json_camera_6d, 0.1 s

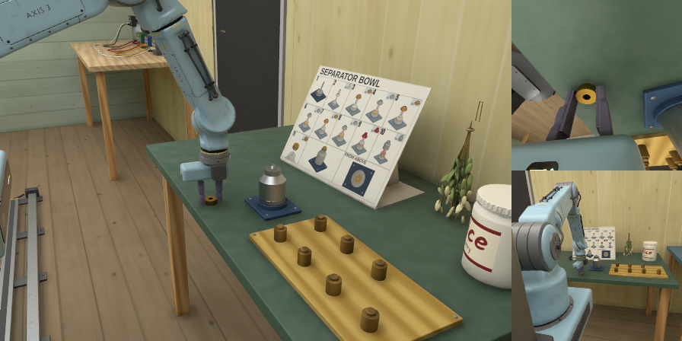R -93 60 1020, 0 92 38, 95 -12 29, 28. Base. Camera 449, 0 -93 -38
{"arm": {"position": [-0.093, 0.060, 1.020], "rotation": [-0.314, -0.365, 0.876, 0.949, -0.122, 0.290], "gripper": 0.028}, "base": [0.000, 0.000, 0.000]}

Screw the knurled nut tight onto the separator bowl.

{"arm": {"position": [-0.093, 0.057, 1.019], "rotation": [-0.314, -0.365, 0.876, 0.949, -0.122, 0.290], "gripper": 0.020}, "base": [0.000, 0.000, 0.000]}
